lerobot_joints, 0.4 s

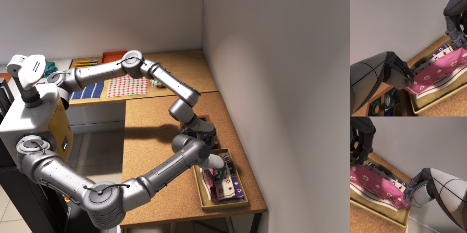R joints 80 65 -70 83 -109 62 -138, 742 -272 902, 2 0 -100, 100 -2 2, 0, tips 18 46 132, 25 61 134, 6 62 134, -11 59 131. L joints 105 21 -95 58 -100 61 -115, 749 -98 901, 2 0 -100, -100 2 -2, 0, tips 18 -47 133, 25 -60 135, 6 -58 134, -11 -54 131. Torso joints 575. Base. Camera 543 -986 1805, 6 78 -63, 99 -11 -4
{"right_j1.pos": 80.0, "right_j2.pos": 64.8, "right_j3.pos": -70.0, "right_j4.pos": 82.8, "right_j5.pos": -108.6, "right_j6.pos": 61.6, "right_j7.pos": -138.0, "right_grip.pos": 0, "right_thumb_x.pos": 17.9, "right_thumb_y.pos": 45.6, "right_thumb_z.pos": 132.2, "right_index_x.pos": 24.6, "right_index_y.pos": 60.6, "right_index_z.pos": 134.3, "right_middle_x.pos": 5.9, "right_middle_y.pos": 61.7, "right_middle_z.pos": 134.3, "right_ring_x.pos": -10.9, "right_ring_y.pos": 58.7, "right_ring_z.pos": 131.4, "left_j1.pos": 105.4, "left_j2.pos": 21.1, "left_j3.pos": -94.9, "left_j4.pos": 58.2, "left_j5.pos": -99.6, "left_j6.pos": 60.5, "left_j7.pos": -115.1, "left_grip.pos": 0, "left_thumb_x.pos": 18.0, "left_thumb_y.pos": -46.7, "left_thumb_z.pos": 133.2, "left_index_x.pos": 25.1, "left_index_y.pos": -59.7, "left_index_z.pos": 134.9, "left_middle_x.pos": 6.1, "left_middle_y.pos": -57.6, "left_middle_z.pos": 134.4, "left_ring_x.pos": -11.4, "left_ring_y.pos": -54.4, "left_ring_z.pos": 131.0, "t1.pos": 575.0, "forward.pos": 0.0, "left.pos": 0.0, "turn_left.pos": 0.0}

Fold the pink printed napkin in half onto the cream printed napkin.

{"right_j1.pos": 79.7, "right_j2.pos": 64.4, "right_j3.pos": -70.1, "right_j4.pos": 82.0, "right_j5.pos": -108.7, "right_j6.pos": 61.1, "right_j7.pos": -138.4, "right_grip.pos": 0, "right_thumb_x.pos": 17.9, "right_thumb_y.pos": 48.5, "right_thumb_z.pos": 131.2, "right_index_x.pos": 24.2, "right_index_y.pos": 58.2, "right_index_z.pos": 133.5, "right_middle_x.pos": 5.9, "right_middle_y.pos": 60.9, "right_middle_z.pos": 133.9, "right_ring_x.pos": -10.9, "right_ring_y.pos": 58.6, "right_ring_z.pos": 131.4, "left_j1.pos": 105.2, "left_j2.pos": 20.9, "left_j3.pos": -95.0, "left_j4.pos": 57.9, "left_j5.pos": -99.7, "left_j6.pos": 60.3, "left_j7.pos": -115.1, "left_grip.pos": 0, "left_thumb_x.pos": 18.0, "left_thumb_y.pos": -52.6, "left_thumb_z.pos": 131.1, "left_index_x.pos": 24.1, "left_index_y.pos": -54.2, "left_index_z.pos": 132.9, "left_middle_x.pos": 6.1, "left_middle_y.pos": -56.3, "left_middle_z.pos": 133.7, "left_ring_x.pos": -11.4, "left_ring_y.pos": -54.3, "left_ring_z.pos": 131.0, "t1.pos": 575.0, "forward.pos": -0.1, "left.pos": 0.0, "turn_left.pos": 0.0}
